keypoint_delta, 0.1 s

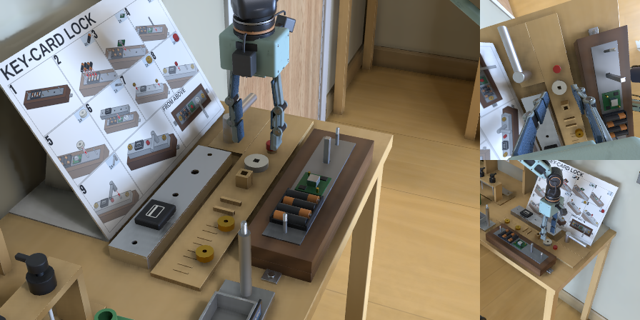R 12 592 947, 1 100 -1, 91 -1 -41, 56. Base. Camera 668, -2 56 83, 100 3 0

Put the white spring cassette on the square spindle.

R499517500498500502498501502
